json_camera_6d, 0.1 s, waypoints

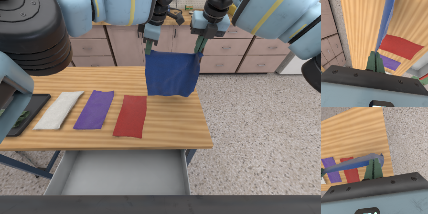R 148 -228 489, -9 42 90, 100 6 8, 2. L -50 -225 491, -24 39 89, -4 91 -42, 2. Base. Head 0 49. Camera 1355, 0 -66 -75
{"right": {"position": [0.148, -0.228, 0.489], "rotation": [0.023, -0.908, 0.419, 0.995, 0.060, 0.076], "gripper": 0.002}, "left": {"position": [-0.050, -0.225, 0.491], "rotation": [0.969, 0.139, 0.202, -0.043, 0.909, -0.415], "gripper": 0.002}, "base": [0.000, 0.000, 0.000], "head": [-0.001, 0.849]}

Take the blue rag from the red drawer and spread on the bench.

{"right": {"position": [0.148, -0.228, 0.489], "rotation": [0.023, -0.908, 0.419, 0.995, 0.060, 0.075], "gripper": 0.006}, "left": {"position": [-0.050, -0.224, 0.490], "rotation": [0.969, 0.139, 0.203, -0.044, 0.909, -0.414], "gripper": 0.000}, "base": [0.000, 0.000, 0.000], "head": [-0.001, 0.849]}
